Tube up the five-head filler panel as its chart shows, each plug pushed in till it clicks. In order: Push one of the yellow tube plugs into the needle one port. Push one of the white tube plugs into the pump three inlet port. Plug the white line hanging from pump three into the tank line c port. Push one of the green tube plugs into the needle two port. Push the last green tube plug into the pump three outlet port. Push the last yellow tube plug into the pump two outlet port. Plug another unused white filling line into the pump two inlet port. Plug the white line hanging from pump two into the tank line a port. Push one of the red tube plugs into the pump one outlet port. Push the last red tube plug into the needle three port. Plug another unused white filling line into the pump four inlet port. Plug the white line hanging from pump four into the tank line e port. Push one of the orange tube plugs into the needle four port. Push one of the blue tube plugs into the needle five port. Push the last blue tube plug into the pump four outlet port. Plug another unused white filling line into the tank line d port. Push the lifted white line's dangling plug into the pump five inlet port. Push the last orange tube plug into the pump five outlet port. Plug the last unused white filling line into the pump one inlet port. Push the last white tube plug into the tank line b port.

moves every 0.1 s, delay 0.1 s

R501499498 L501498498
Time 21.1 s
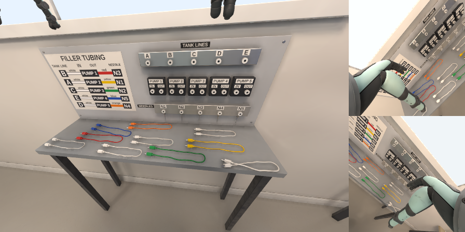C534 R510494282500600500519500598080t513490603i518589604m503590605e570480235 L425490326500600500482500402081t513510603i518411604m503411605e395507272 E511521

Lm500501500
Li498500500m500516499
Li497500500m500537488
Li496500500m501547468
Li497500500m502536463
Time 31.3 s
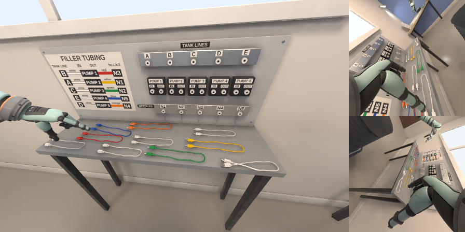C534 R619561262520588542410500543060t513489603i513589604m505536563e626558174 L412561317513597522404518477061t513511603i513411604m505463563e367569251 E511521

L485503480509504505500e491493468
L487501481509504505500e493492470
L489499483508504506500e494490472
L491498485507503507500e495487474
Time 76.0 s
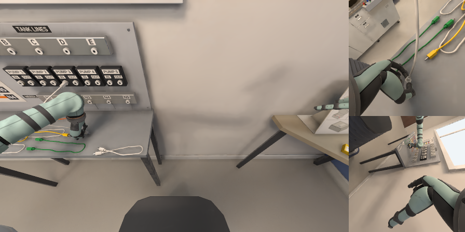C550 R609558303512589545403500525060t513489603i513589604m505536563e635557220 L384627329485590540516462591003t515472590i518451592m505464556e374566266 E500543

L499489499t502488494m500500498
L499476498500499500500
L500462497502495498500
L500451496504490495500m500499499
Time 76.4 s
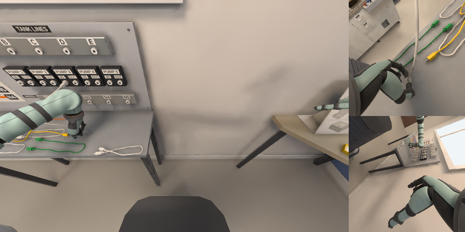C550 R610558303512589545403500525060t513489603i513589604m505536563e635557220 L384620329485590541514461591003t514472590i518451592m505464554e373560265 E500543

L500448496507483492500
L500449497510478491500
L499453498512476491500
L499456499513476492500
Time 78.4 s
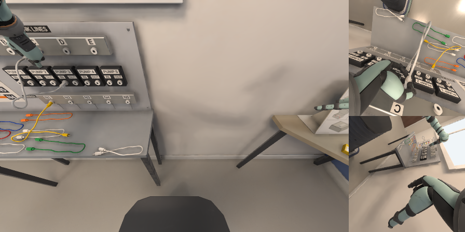C550 R610558303512588545403500525060t513489603i513589604m505536563e634558220 L374544352422545544450414500004t517473590i519451592m505462552e379535273 E500543

hold
hold
hold
hold
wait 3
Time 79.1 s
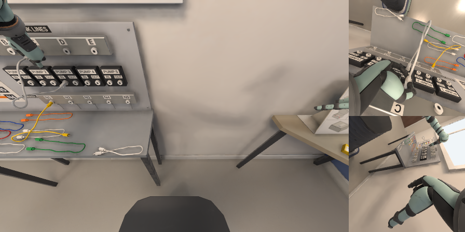C550 R610558303512589545403500525060t513489603i513589604m505536563e635557220 L374544352422545544450413500004t517473590i519451592m505462552e379535273 E500543

L503495503
L506492507
L504494507
L501498505
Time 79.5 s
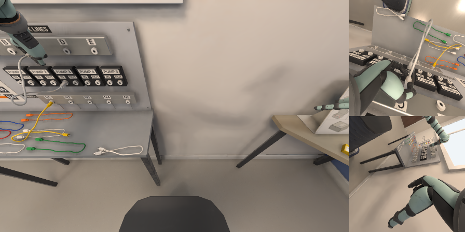C550 R609558303512589545403500525060t513489603i513589604m505536563e635557220 L376543355422545544450414500004t517473590i519451592m505462552e381535277 E500543

L499499503
L499499502t503487494i499513492
L499500501502499500500
L498500501503498500500
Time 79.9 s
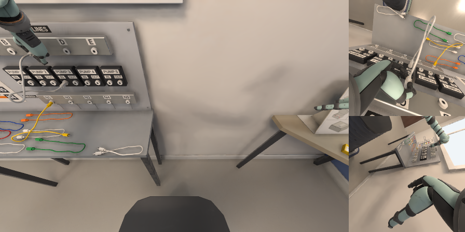C550 R610558303512588545403500525060t513489603i513589604m505536563e635558220 L375543356422545544450414499004t517473590i518451592m505462552e382535278 E500543

L497500501503498500500
L497500501503499500500
L497500502502499500500
L497500502501499500500
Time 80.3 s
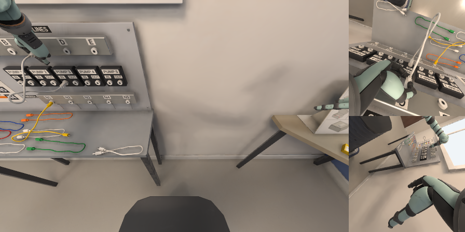C550 R609558303512588545403500525060t513489603i513589604m505536563e634557221 L375544357421543544450414495004t518472590i517451592m505462552e381536278 E500543

hold
L498499501
Lt502488494i501512493
hold
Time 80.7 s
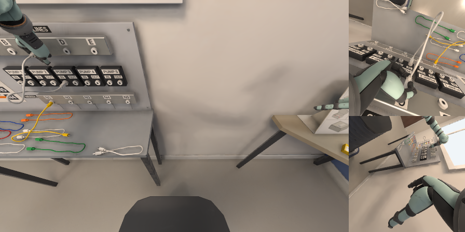C550 R609558303512589545403500525060t513489603i513589604m505536563e634557221 L375544357421543544450414495004t518472590i516450592m505462552e381536278 E500543

hold
hold
L498497497
L498497494
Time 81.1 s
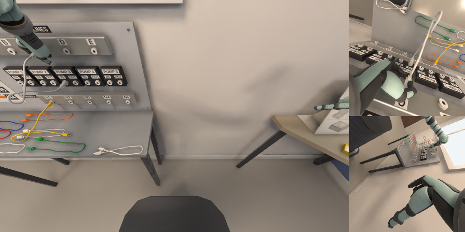C550 R609558303512589545403500525060t513489603i513589604m505536563e634557220 L375544357421543544450414495003t518472590i515450592m505462552e381536277 E500543

L498498491
L499498489
L499497489
L499498492t499490495
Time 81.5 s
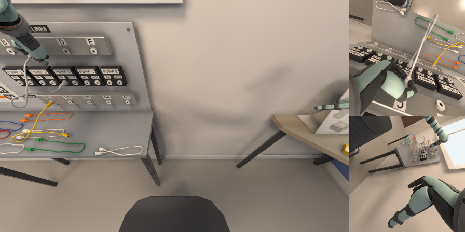C550 R610558303512588545403500525060t513489603i513589604m505536563e635558220 L375544354421542544450413494002t521471590i515451592m505462552e379536274 E500543

L499499496
hold
hold
hold
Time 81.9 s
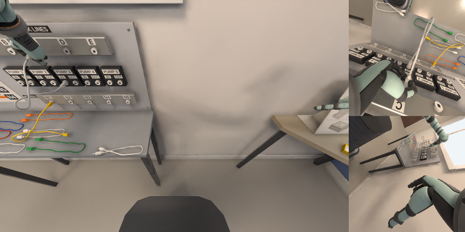C550 R609558303512589545403500525060t513489603i513589604m505536563e635557220 L374544353421543544450414494002t520471590i515451592m505462552e379536274 E500543

Lt497490495
hold
L500499499
L503502502
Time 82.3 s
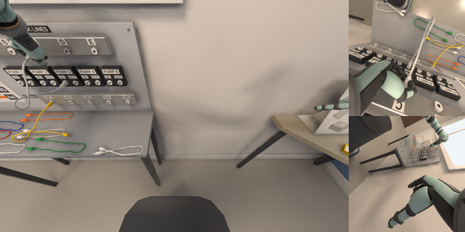C550 R610558303512588545403500525060t513489603i513589604m505536563e635558220 L374544353421543544450414494003t519472590i515451592m505462552e379536274 E500543

L505505504
L503503505
L500500504
L499498503
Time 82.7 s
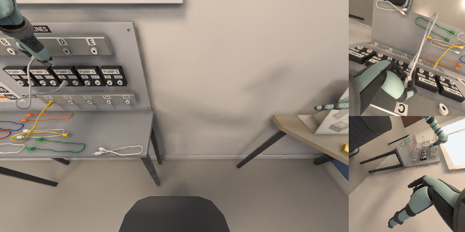C550 R609558303512589545403500525060t513489603i513589604m505536563e635557220 L376546356421543544450414494003t519472590i515451592m505462552e380537276 E500543

L499497502
L499496501498502500500
L498496501495503500500t497490495i503512492
L498495501494503500500
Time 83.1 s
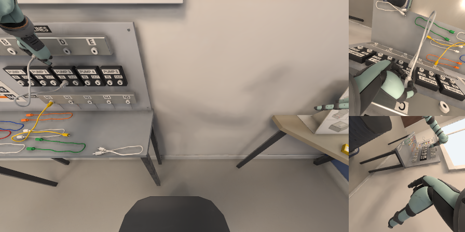C550 R610558303512588545403500525060t513489603i513589604m505536563e635557221 L375545357422545544450414499003t519472590i515451592m505462552e382536278 E500543

L498495501494503500500
L498496501496503500500
L498497502497502500500
L499498502
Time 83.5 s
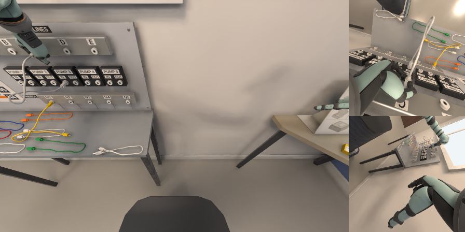C550 R610558303512588545403500525060t513489603i513589604m505536563e635557221 L375544357424548544450414507003t518472590i515451592m505462552e384535280 E500543

hold
hold
hold
L499498502t498487494i503515490
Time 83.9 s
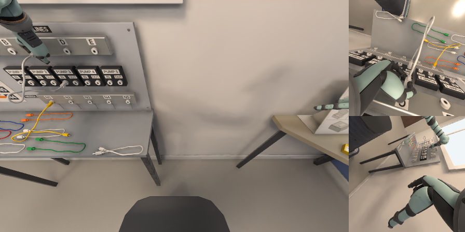C550 R610558303512588545403500525060t513489603i513589604m505536563e635557221 L375544358424548544450414507003t518472590i515451592m505462552e384535280 E500543

L499498504t498484491i504517487
L499498505i504518486
L500499505
L500499505t499484491
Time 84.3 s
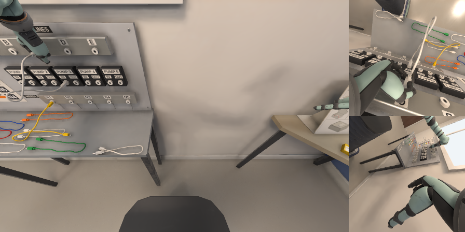C549 R610558303512588545403500525060t513489603i513589604m505536563e635557222 L374544359424548544450414507003t517471590i516451591m505462552e385535282 E500543

L500498506
L500499506
Lt499483490i503518488
L500500506
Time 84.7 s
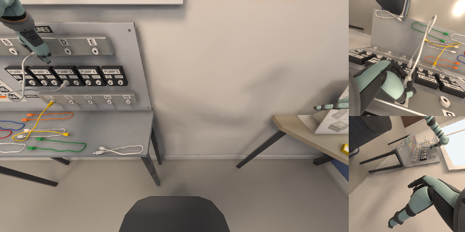C549 R610557303512588545403500525060t513489603i513589604m505536563e635557222 L374544360424548544450414507003t518471589i516451591m505462552e385535283 E500543

hold
L501498504
hold
hold
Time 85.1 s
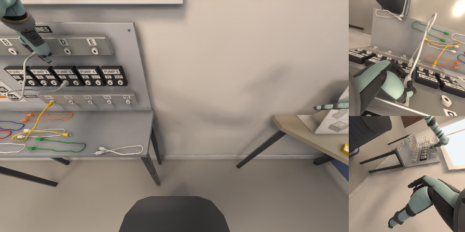C549 R610557303512588545403500525060t513489603i513589604m505536563e635557222 L375544360424548544450414507002t518471589i516450592m505462552e386535284 E500543

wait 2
L500498500t498487493i502515491
L500498497t498490494i502513492
Lt498492495i502511493
Lt499494497i501508496
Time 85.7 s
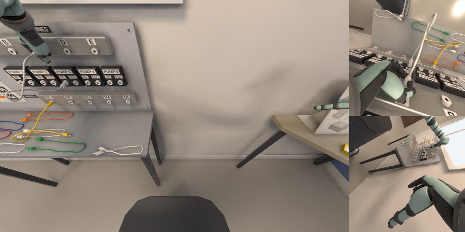C550 R610558303512589545403500525060t513489603i513589604m505536563e635557220 L374544359424548544450414507003t518471590i516450592m505462552e385535281 E500543

Lt499498499i499503499
L500499499t500499500i497499500
Lt500501500i499499500
Lt500502500i499498500
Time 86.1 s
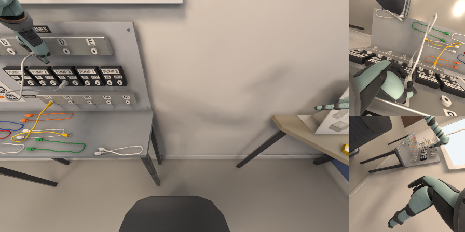C550 R610558303512588545403500525060t513489603i513589604m505536563e635558220 L374544359424548544450414507004t518472590i517449592m505462552e385535282 E500543

Lt500502500i500498499
Lt499506500i499494499m500501502
Lt497506501m500501505
Lt497503501i498497500m500502506
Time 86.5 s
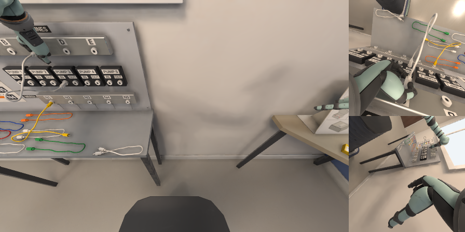C550 R610558303512589545403500525060t513489603i513589604m505536563e635557220 L374544359424548544450414507010t518476590i516445591m505462553e385535281 E500543

L500497497m500501506
L505495490m500500505
L510492481t499497500i500503500m500500504
L514489469500497498500t499495500i500505500
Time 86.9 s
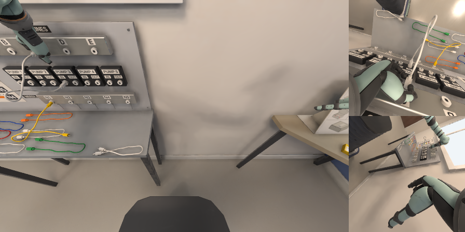C550 R610558303512589545403500525060t513489603i513589604m505536563e635557220 L376543357424548544450414507012t515478591i514443592m505464561e383534278 E500543

L516489459500494494500i501505500
L513498455500488489500t500497500i501505500
L510509457501482484500i500504500
L509518464502480482500t500499500i500503500
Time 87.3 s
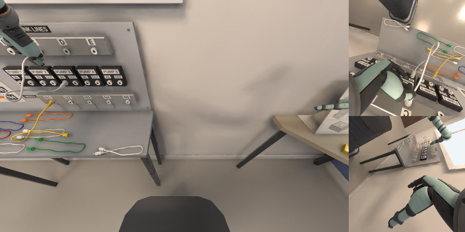C550 R609558303512589545403500525060t513489603i513589604m505536563e634558220 L383541340424555535441420499004t514473591i515449592m505464562e376529266 E500543

L509524471504479482500t500498500
L507526477506479483500t500498500
L505527482507480483500t500500499i500502499
L501527485509480484500t501497498i501504498m500500498
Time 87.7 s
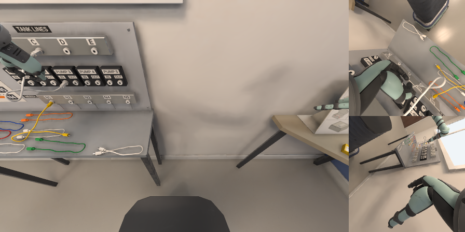C550 R610558303512589545403500525060t513489603i513589604m505536563e635557220 L387553328432571518427438472001t515471591i515451592m505464562e370529252 E500543

L499528488510479486500t500500499i500501500m500499500
L497528490511479487500t500497499i500502499
L496529492513480487500t500499501i500498501m500500501
L495529494514480489500i500498501
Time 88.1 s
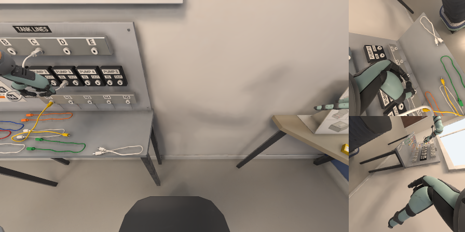C550 R610558303512589545403500525060t513489603i513589604m505536563e635557221 L387566323443582511430459441000t515470589i516454591m506463562e369525237 E500543

L493529495515479491500
L492529495516479492500
L492530495516479493500
L492531496516479495500
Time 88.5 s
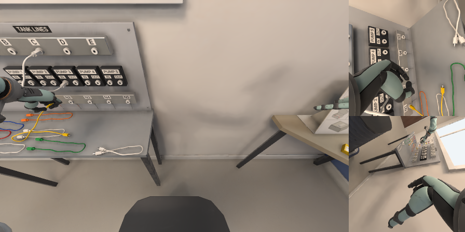C550 R610558303512589545403500525060t513489603i513589604m505536563e635557221 L384580321450586512450483415000t515469590i516452592m506464562e371521229 E500543

L492533496516479497500
L491536496516480498500
L490537497516481499500
L492534497514484500500
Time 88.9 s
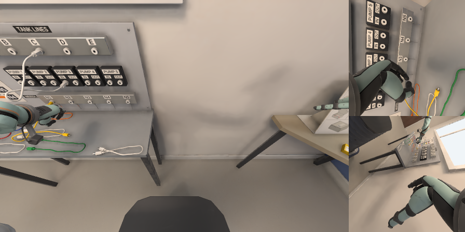C550 R609558303512589545403500525060t513489603i513589604m505536563e635557221 L380596320449585516479506402000t515469590i516451592m506464562e369525232 E500543

L493528498511488500500
L496516498507494500500
L499505498503498501500
hold
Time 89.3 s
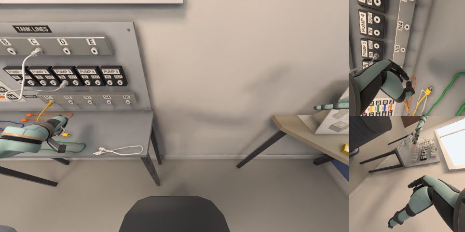C550 R610558303512589545403500525060t513489603i513589604m505536563e635557221 L378606320447582520493519402000t515469590i516451592m506464562e368530236 E500543

hold
hold
B497507500
B491519500
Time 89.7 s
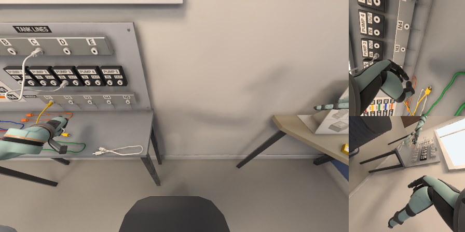C550 R609558303512589545403500525060t513489603i513589604m505536563e633557220 L378606320446582520493519402000t515469590i516451592m506464562e366531236 E500543

B485531500
L492501496500500499500 B480542500
B477549500
B475553499
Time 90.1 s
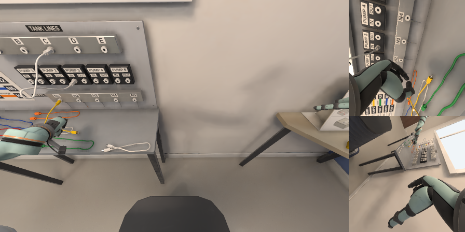C550 R608558303512588545403500525060t513489603i513589604m505536563e630557219 L376605319446582520493519402000t515469590i516451592m506464562e363530234 E500543

B475552499
B477549500
B480541500
L503497500 B485531500
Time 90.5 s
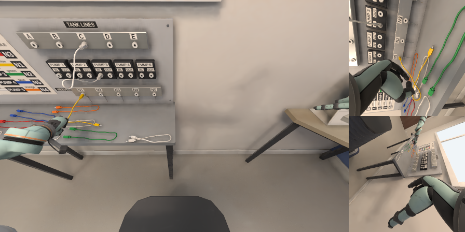C549 R610557303512588545403500525060t513489603i513589604m505536563e634557220 L378606320446582520493519402000t515469590i516451592m506464562e367531236 E500543

B492518500
hold
hold
hold
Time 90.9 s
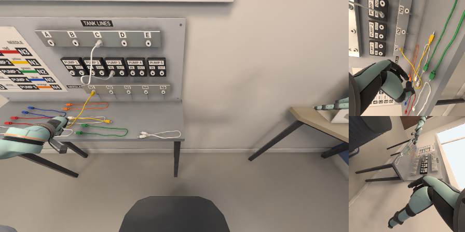C549 R610557303512588545403500525060t513489603i513589604m505536563e636558221 L379606320446582520493519402000t515469590i516451592m506464562e369531237 E500543

hold
hold
hold
hold
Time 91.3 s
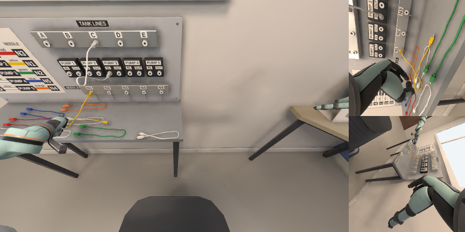C550 R609558303512588545403500525060t513489603i513589604m505536563e634557221 L378606320446582520493519402000t515469590i516451592m506464562e367530236 E500543

hold
hold
hold
L498501513500501501500
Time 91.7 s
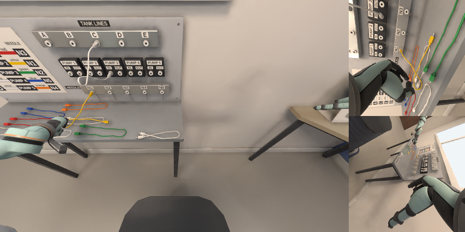C550 R609558303512589545403500525060t513489603i513589604m505536563e634557221 L378606320446582520493519402000t515469590i516451592m506464562e367531236 E500543

L497505528500502501500
L496512538500503502500
L496517541501504503500
L497523534
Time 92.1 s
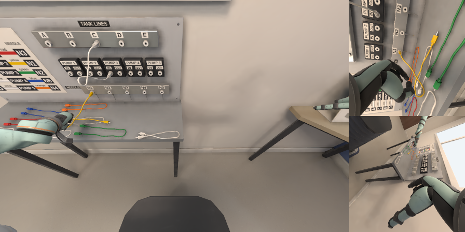C550 R610558303512588545403500525060t513489603i513589604m505536563e635557221 L376610333445581521489518402000t515469590i516451592m506464562e367542247 E500543

L499526522501502501500t500503500i500497500
L499523510501501501500t500509502i499492500
L499518502
L500511499t500506501
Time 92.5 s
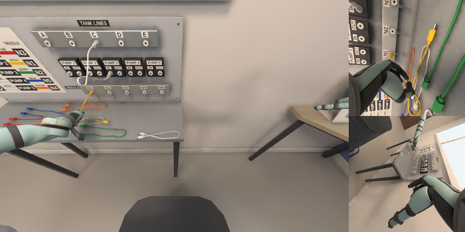C550 R610558303512588545403500525060t513489603i513589604m505536563e635557220 L375621341444580523487519403006t515474591i515447592m506464562e367551253 E500543

L500505500t499502499
L500502500
hold
hold
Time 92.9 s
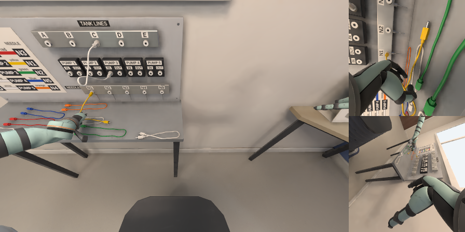C550 R610558303512589545403500525060t513489603i513589604m505536563e635557221 L376623342444579523487519403011t514477591i515444592m506464562e367552253 E500543

hold
L499506499
L498513500
L498515500
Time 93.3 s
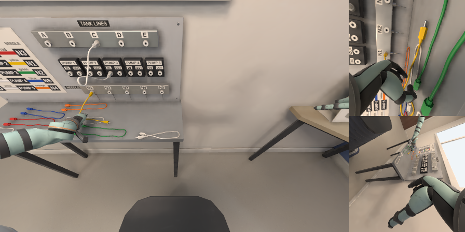C550 R609558303512588545403500525060t513489603i513589604m505536563e635557221 L375626342444579523487519403011t514478591i515444592m506464562e368555254 E500543

L499512499
L500508499
L500504499
L500502499
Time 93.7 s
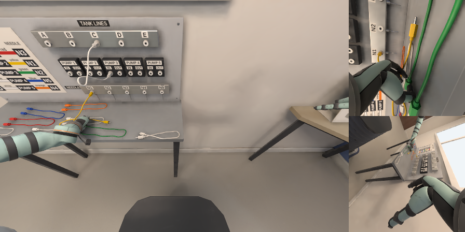C550 R609558303512588545403500525060t513489603i513589604m505536563e634557221 L375630342444579523487519403011t513477590i515444592m506464562e368557255 E500543

hold
Lt503502501
Lt503498501i500503500
L499501499500499500500t502496501i500505500
Li500505500
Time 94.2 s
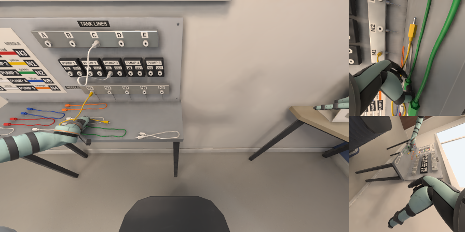C550 R609558303512589545403500525060t513489603i513589604m505536563e634557221 L375631342444579523487519403010t512476590i515445592m506464562e368558255 E500543

Li501505500
Lt502498500i501506499
Li500501499
Lt502500499i501504498
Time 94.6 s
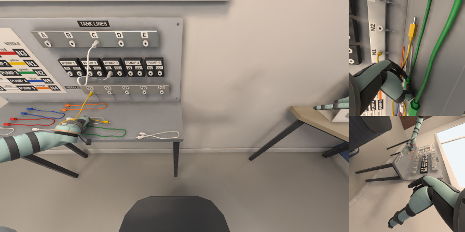C550 R609558303512589545403500525060t513489603i513589604m505536563e634557221 L375630342443579523488519403005t513473590i515448592m506464562e368558255 E500543

Lt502495497i502509496m500500498
Lt502490495i502513493m500500497
Lt502489495i503514493
Lm500500497
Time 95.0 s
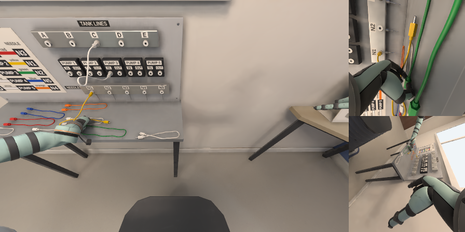C550 R609558303512589545403500525060t513489603i513589604m505536563e634557221 L375631342443579523488519403004t514472589i515449591m506464560e368558255 E500543

Lm500500497
hold
Lt502489495m500500497
hold
L500500499
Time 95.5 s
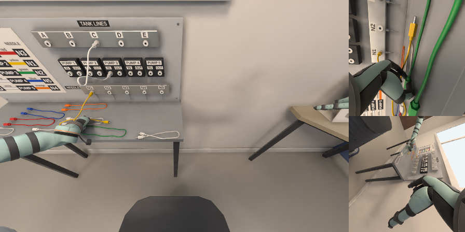C550 R609558303512589545403500525060t513489603i513589604m505536563e634557221 L375631342443579523488519403004t514472590i515449592m506463555e368558255 E500543

L500491498m500500498e500492501
L500480498499501500500e498483497
L501467500498506500500t501490495i502512494m500499498e497473493
L504459501495512499500t501494497i502508496e497468489
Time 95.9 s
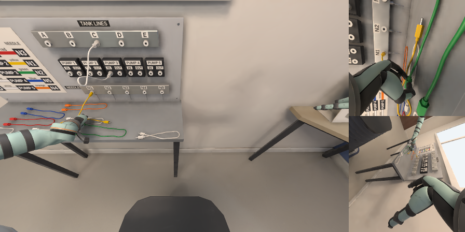C550 R610557303512588545403500525060t513489603i513589604m505536563e635557220 L376623342444580524484518403003t515472590i515450592m506463553e368550253 E500543

L507460501492518500500t501493497i502509496m500499499
L510466503491523500500t501491496i502510495
L514475505490526501500t501490495i502511494
L517481507490526502500t501488494i502512492
